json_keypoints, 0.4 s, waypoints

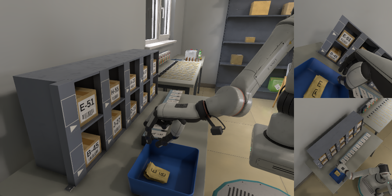R 502 442 111, 40 8 -91, 89 17 41, 11, tips 22 50 176, 33 83 178, 9 82 177, -14 57 94, -30 55 84. Base. Camera 248 925 485, 48 -80 -36, -85 -52 1
{"arm": {"points": [453.4, 432.2, 220.1, 487.9, 438.9, 104.3, 516.0, 444.3, 117.3], "thumb": [21.7, 50.1, 176.2], "index": [33.4, 83.4, 177.7], "middle": [9.0, 82.3, 177.4], "ring": [-14.1, 56.7, 93.8], "little": [-30.2, 55.3, 84.4]}, "base": [0.0, 0.0, 0.000]}

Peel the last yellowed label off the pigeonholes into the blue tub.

{"arm": {"points": [516.7, 329.5, 221.1, 570.2, 339.8, 113.7, 586.9, 343.0, 124.2], "thumb": [21.8, 56.6, 175.2], "index": [32.9, 78.5, 177.3], "middle": [9.0, 78.0, 176.9], "ring": [-14.2, 57.2, 92.8], "little": [-30.0, 55.4, 84.2]}, "base": [0.0, 0.1, 0.000]}
